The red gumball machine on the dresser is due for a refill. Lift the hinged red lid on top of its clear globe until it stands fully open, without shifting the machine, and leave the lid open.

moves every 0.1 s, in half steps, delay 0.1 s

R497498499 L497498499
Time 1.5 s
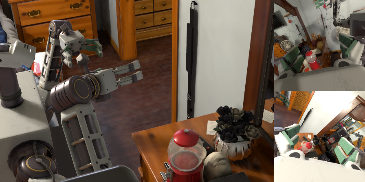C534 R484663522547528584585461465112e480720410 L447704615553507415415501447112e382792648

R501506504499502503500
R508516510499506504500
R519532519498510507500
R529548528496512512500
R535560537495516516500
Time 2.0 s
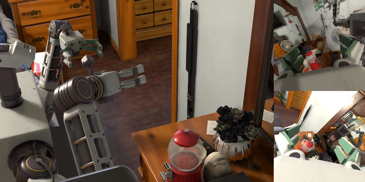C534 R488670526550533580585466460112e481720411 L447704615553507415415501447112e382792648

R544572542494520519500
R547578545492522520500
R548582547492524520500
R545580546494524519500
R544580544494524521500
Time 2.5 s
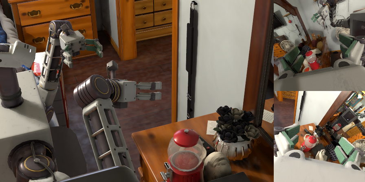C534 R500689538557546568582477447112e489720418 L447704615553508415415501447112e382792648

R546580544492524522500
R546580544491526522500
R547582545491526524500
R547582545493526523500
R546580542493528523500
